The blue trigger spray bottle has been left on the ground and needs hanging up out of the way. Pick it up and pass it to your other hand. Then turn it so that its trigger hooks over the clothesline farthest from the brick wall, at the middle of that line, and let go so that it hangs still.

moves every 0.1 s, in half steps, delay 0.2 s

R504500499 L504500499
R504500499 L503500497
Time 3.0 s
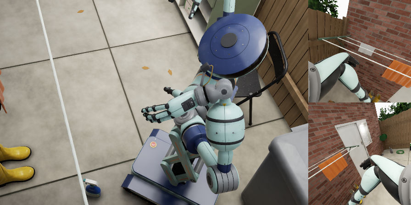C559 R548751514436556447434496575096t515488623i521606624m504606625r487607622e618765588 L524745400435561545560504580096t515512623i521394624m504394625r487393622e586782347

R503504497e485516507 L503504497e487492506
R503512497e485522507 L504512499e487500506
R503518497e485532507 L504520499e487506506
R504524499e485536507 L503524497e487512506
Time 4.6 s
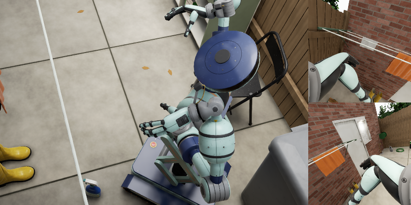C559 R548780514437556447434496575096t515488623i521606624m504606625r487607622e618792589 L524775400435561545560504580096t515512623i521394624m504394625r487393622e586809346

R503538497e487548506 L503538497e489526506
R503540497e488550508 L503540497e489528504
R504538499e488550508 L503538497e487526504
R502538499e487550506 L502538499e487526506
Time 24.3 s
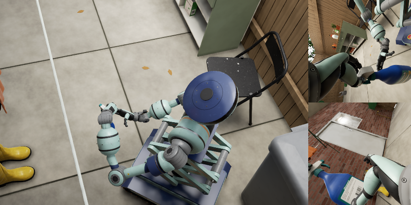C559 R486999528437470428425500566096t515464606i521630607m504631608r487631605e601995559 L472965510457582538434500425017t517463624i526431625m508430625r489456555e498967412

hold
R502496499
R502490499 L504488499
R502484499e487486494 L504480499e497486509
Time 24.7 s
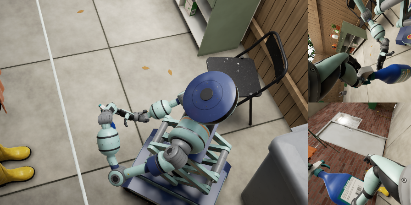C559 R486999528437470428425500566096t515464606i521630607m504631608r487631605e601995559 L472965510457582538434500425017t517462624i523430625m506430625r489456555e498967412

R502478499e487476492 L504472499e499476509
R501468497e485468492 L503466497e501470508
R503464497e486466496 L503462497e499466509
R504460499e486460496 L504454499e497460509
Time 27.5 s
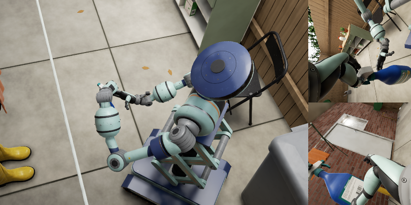C559 R486962528437470428425500566096t515464606i521630607m504631608r487631605e603937560 L472907510457582538434500425017t516463624i522430625m506430625r489456555e497908412

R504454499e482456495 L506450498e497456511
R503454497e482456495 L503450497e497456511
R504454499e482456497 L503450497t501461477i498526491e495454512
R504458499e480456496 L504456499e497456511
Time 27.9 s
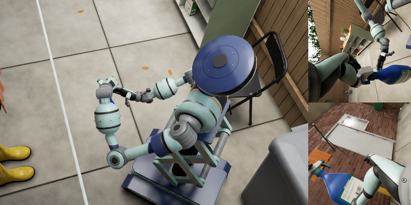C559 R486953528437470428425500566096t515464606i521630607m504631608r487631605e603928560 L472897510457582538434500425017t516462624i522430625m506430625r489456555e497899412

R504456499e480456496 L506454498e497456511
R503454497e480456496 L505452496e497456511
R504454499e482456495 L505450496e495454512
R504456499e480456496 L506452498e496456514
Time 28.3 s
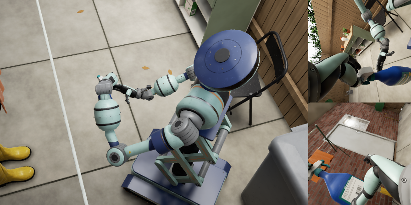C559 R486944528437469428425500566096t515464606i521630607m504631608r487631605e603919560 L472888510457582538434500425017t514463624i523431625m506430625r489456555e497890412

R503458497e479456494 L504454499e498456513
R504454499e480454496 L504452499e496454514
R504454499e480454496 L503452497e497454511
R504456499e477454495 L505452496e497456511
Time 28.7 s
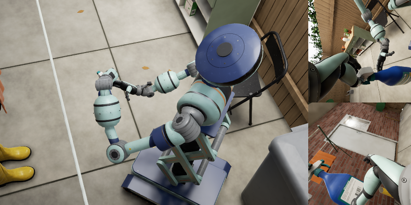C559 R486934528437469428425500566096t515464606i521630607m504631608r487631605e603909560 L472878510457582538434501425017t514463624i523431625m506430625r489456555e497881412

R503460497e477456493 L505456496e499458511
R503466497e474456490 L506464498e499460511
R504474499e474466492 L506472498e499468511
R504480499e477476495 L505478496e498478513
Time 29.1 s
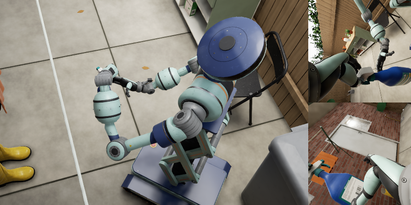C559 R486926528438469428425500566096t515464606i521630607m504631608r487631605e603901559 L472870510457582538434501425017t514463624i523431625m506430625r489456555e498873411

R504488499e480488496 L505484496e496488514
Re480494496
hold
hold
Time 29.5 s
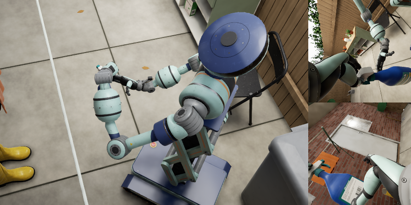C559 R486924528437470428425500566096t515464606i521630607m504631608r487631605e602897559 L472868510457582538434501425017t514463624i523431625m506430625r489456555e498870411

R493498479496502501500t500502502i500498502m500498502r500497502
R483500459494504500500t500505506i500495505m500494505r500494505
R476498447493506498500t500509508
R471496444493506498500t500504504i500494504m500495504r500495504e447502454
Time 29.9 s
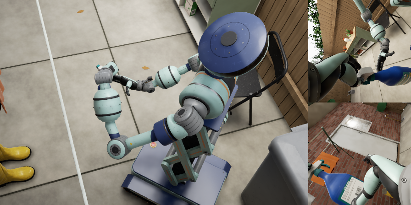C559 R484924525437468429425501566096t515465607i521629608m504630609r487629606e600899555 L472868510457582538434500425017t514463624i523431625m506430625r489456555e498870411

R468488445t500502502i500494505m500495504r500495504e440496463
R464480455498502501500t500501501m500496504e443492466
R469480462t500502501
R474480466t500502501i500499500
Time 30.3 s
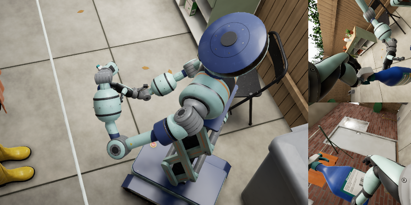C559 R477923514435466433427504569096t515471613i521622614m504622615r487622612e593899547 L472868510457582538434501425017t514463624i523431625m506430625r489456555e498870411

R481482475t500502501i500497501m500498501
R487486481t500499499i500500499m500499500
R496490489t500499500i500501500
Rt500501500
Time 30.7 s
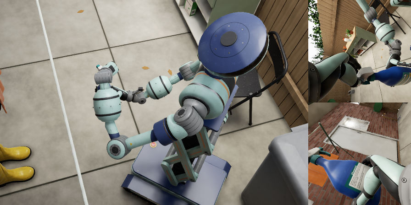C559 R471920508434465433428504569096t515474615i521618616m504620617r487621613e588899543 L472868510457582538434501425017t514463624i523431625m506430625r489456555e498870411

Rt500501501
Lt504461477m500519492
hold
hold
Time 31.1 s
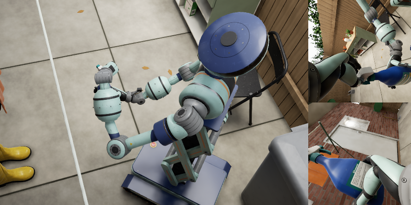C559 R470920507434466433428504569096t515474615i521620616m504620617r487621613e588899542 L472868510457582538434501425017t514463624i523431625m506430625r489456555e498870411

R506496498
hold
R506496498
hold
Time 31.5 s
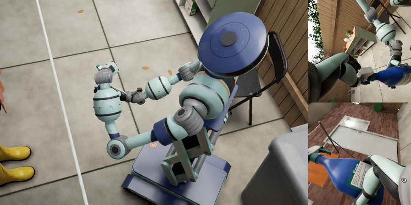C559 R470920507434466433428504569096t515473615i521620616m504620617r487621613e588899542 L472868510457582538434501425017t514463624i523431625m507430625r489456555e498870411

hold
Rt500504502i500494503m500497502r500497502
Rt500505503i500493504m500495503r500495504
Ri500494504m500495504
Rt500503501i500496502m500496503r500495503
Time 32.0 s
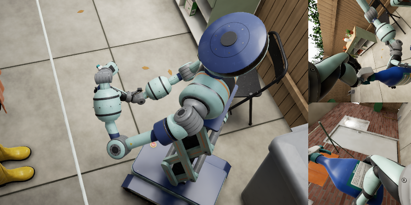C559 R470920507434466433428504569096t515476617i521615618m504617619r488618615e588899542 L472868510457582538434501425017t514463624i523431625m507430625r489456555e498870411

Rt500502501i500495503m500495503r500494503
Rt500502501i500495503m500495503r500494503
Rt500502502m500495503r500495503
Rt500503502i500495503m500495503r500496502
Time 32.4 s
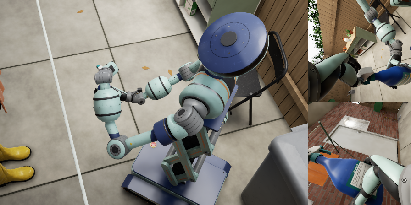C559 R470920507434466433428504569096t515480619i521609622m504611623r488611619e588899542 L472868510457582538434501425017t514463624i523431625m507430625r489456555e498870411

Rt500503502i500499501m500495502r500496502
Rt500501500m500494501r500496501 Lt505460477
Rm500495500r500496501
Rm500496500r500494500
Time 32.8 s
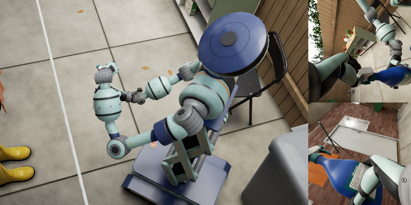C559 R470920507434466433428504569096t515481620i521610622m504604626r488606621e589899542 L472868510457582538434500425017t514463624i523431625m507430625r489456555e498870411

Rm500495500r500495500
Rm500495500r500495500
Rm500495500r500495500
Rm500495500r500495500
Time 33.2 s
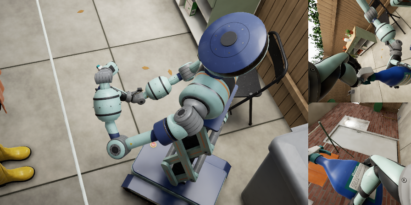C559 R470920507434466433428504569096t515481619i521610623m504598625r488600621e589899542 L472868510457582538434500425017t514463624i523431625m507430625r489456555e498870411

Rm500495500r500495500
Rm500495500r500495500
Rt500517505i500488504r500501500
Rt500535506i500478506m500492500
Rt501549503i499470505m500487499
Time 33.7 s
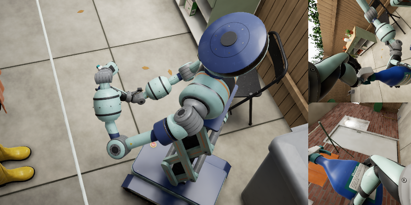C559 R470920507434466433428504569096t516480619i521609623m504594625r488594621e589899542 L472868510457582538434500425017t514463624i523431625m507430625r489456555e498870411

Ri499470505m500485498r500491501
Rt500543502m500483498r500489501 Lt506460477
hold
hold
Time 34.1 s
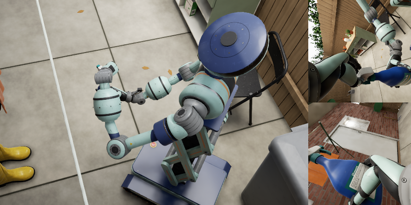C559 R470920507434465433428504569096t516488622i521605624m504595625r487596622e588899542 L472868510457582538434500425017t514463624i523432625m507430625r489456555e498870411

L504496499t503478491i499513497m499510497
Lt500499500i500500501m500501500
L506496498t500501500i500499500m500499500
Rt500541501m501481499r501489501
Lt500499499i499499499m500499499
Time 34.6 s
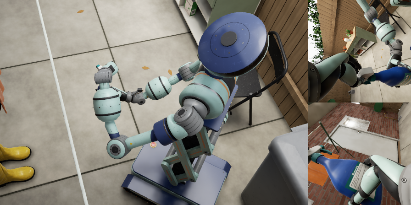C559 R470920507434466433428504569096t515488622i521607623m503597625r487597621e588899542 L471868510457582538434501425021t514466625i524430626m507429625r489456555e498870411

Lt500500499m500499500
Lt500504499i500495500m500496500
Lt501512499i500492500m500492500r500502505
Lt501517500i501489500m499489500r501503506
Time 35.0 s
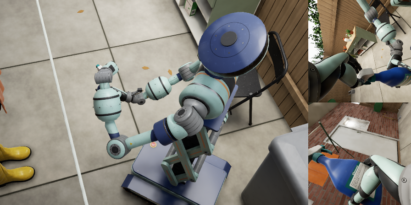C559 R470920507434465433428504569096t516489623i520608623m503598625r487598621e588899542 L472867510457582538434501425025t514467624i523428625m507427625r489456555e498870411

Rt498539501i500468506 Lt501516500i500489500m499489500r501502507
Lt500514500i500489500m499489500r500501505
Lt500512500i500489500m500489500r500500504
Lt500511500i500489500m500489500
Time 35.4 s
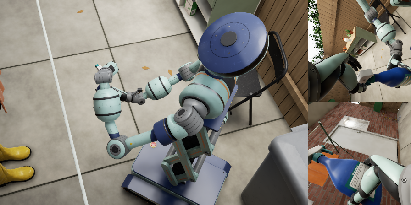C559 R470920507434465433428504569096t516489623i520609623m503598625r487598621e588899542 L472868510457582538434501425057t515486624i523414625m506413625r490459563e498870411

Rt497539501 Lt500511500i500490500m500489500r500500502
Lm500493500
Li500498500m500498500
Rt496538501i500467506 Li500502500m500501500
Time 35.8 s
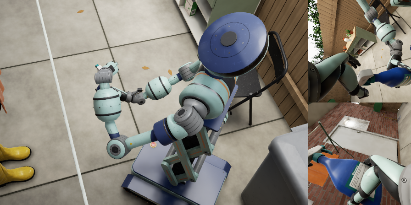C559 R470920507434465433428504569096t516489623i520609623m503598625r487598621e588899542 L472868510457582538434500425083t515499624i523401625m506400625r490460566e498870411

Li500503500m500502500
Li500503500m500503500
Li500502500m500503500
L509488495m500503500
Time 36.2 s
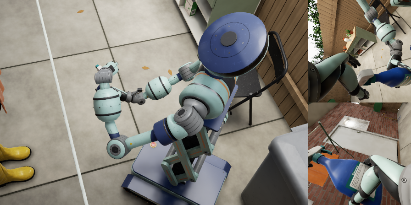C559 R470920507434465433428504569096t514489623i520608623m503598625r487599621e588899542 L472868510457582538434500425082t515500624i523405626m506403625r490460566e498870411

L515472489m500503500
Rt497537501m502479499r502486502 L521452481
L529436474
L522434453
L505448425498496501500
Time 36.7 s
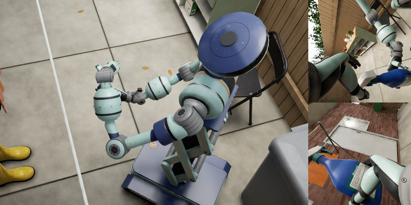C559 R470920507434465433428504569096t514489623i520609623m503598625r487599621e588899542 L474861507457582538434500425080t515500624i523405626m506406625r490460566e496866410

L488470405500494500500
Rt498536501i499466506r502487502 L475494399500494500500
L470514396500494500500e530506425
L477528398500492500500
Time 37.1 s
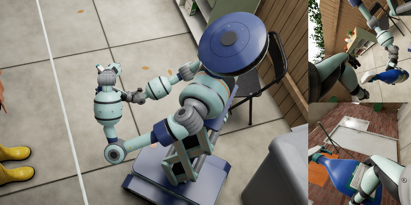C559 R470920507434465433428504569096t514489623i521608623m504598626r487599621e588899542 L474852491456582536436500423080t515500624i523405626m506406625r490460566e498863395

L491540400500492500500
L500550403500494500500
L509556405500494500500
L516560407500494500500e574516436
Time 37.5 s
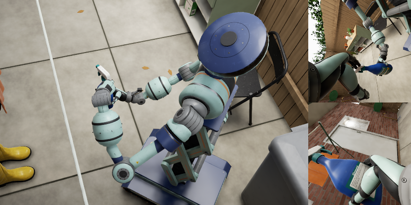C559 R470920507434465433428504569096t514489623i520609623m504598626r487600621e588899542 L469859469454582534440500420080t515500624i523405626m506406625r490460566e511864374

Rt499535501 L519564410497494499500e576522450
L522568413497494499500e578526462
R499486492500496500500 L525568414499494498500e579530472
R494476481502492499500 L527570415499494498500e579534485
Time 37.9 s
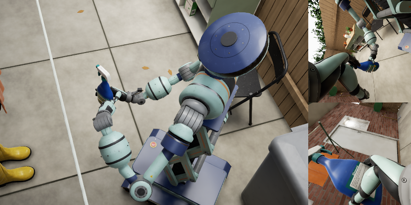C559 R470920507434465433428504569096t514489623i520609623m504598626r487600621e588899542 L472874447452582532444500417080t515500624i523405626m506406625r490460566e531868359

R486462471502488499500 L529570415500494500500e577532492
R481450462501484497500 L528568417500494500500e571526498
R476440453503480497500 L527568422e561522501
R471432444503476497500 L525562427499496498500
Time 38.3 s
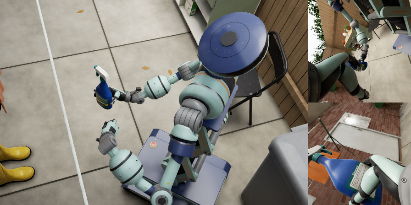C559 R468915503439466429423505564096t515489623i520609623m504598626r487600621e586898544 L477887431451582531447500415080t515500624i523405626m506406625r490460566e553875356

R467426437503472497500 L523556434499496498500
R466418435503472497500 L520546445498496501500
R472412433503472497500 L516536457498496501500
R478408433503472497500 L514528466
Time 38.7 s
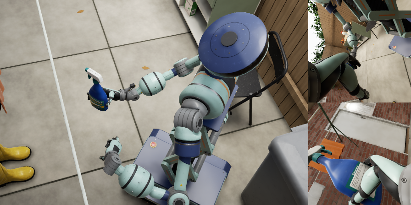C559 R460900488454469417412506546096t515489623i520609623m504598626r487600621e576892548 L481901415450582529450500414080t515500624i523405626m506406625r490460566e567877356

R485406435501474497500t500535501i499465506r501486502 L512516477
R490402438501478497500 L507506489
R495400439501478497500
R500400441504478499500
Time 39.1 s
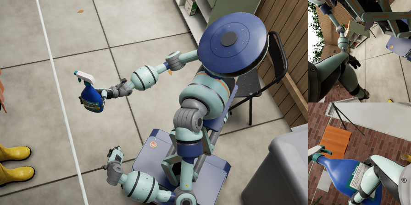C559 R456883476469470410405508530096t515489623i520609623m504598626r487599621e565882550 L483905410450582528451500413080t515500624i523405626m506406625r490460566e571878357

R503398444504480499500
R507398445501482497500
R511396444501482497500 L504498499
R513396443502482499500t497536501r502488502
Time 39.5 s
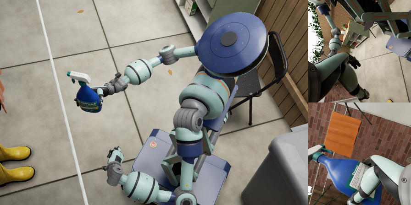C559 R455863464482472406402509516096t516489623i520609623m503598626r487599622e555871552 L483905410450582528451499413080t515500624i523405626m506406625r490460566e571878357

R514398445502484499500
R516398446501484497500
R519400448501484497500
R519404450502486499500
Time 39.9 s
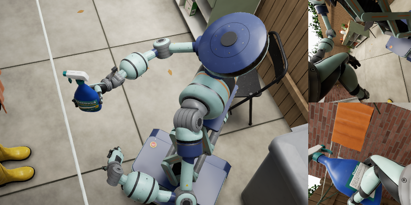C559 R457841453494473404401511503096t516489623i520609623m503598626r487599622e546857551 L483905410450582528451499413080t515500624i523405626m506406625r490460566e571878357

R519412454502486499500
R519416454502486499500
R516422459502488499500
R515430463502490499500
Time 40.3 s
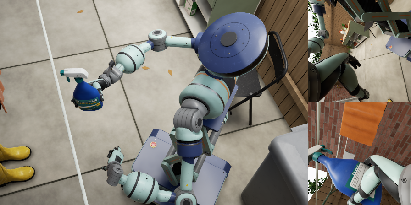C559 R459822443505474404401512492096t516489623i520609623m503598626r487599622e538836549 L483905410450582528451499413080t515500624i523405626m506406625r490460566e571878357

R515434468502492499500
R515440470502492499500
R514446472502494499500
R511452475500494500500
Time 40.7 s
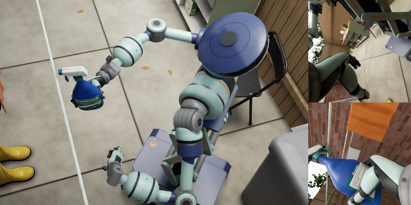C559 R461807436512474404402513485096t516489623i520609623m503598626r487599622e535817545 L483905410450582528451499413080t515500624i523405626m506406625r490460566e571878357

R512460477500494500500e500446468
R511464482502496499500t496536501e500464475
R510470484502498499500e501470477
R509474489500498500500e501470477
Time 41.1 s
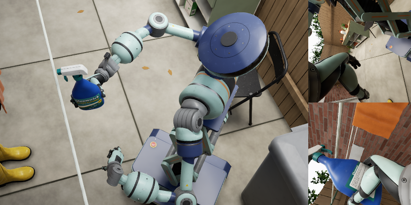C559 R462797431517475405403514480096t516489623i520609623m503598626r487600622e535807540 L483905410450582528451499413080t515500624i523405626m506406625r490460566e571878357

R510482492e500476481
hold
R508496498
hold
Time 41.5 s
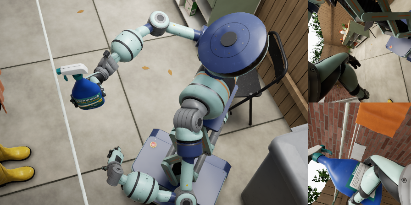C559 R462794429518475405403514479096t515489623i520609623m503598626r487600622e536803539 L483905410450582528451499413080t515500624i523405626m506406625r490460566e571878357

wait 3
R510498499 L506498500
hold
hold
R508498498
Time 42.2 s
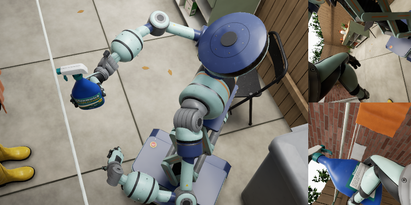C559 R462794429517475405403514479096t515489623i520609623m503598626r487600622e536803539 L483905410450582528451499413080t515500624i523405626m506406625r490460566e571878357

hold
R505498496
R495500497
R485502499501498502500e496498468
R479504499e494504462
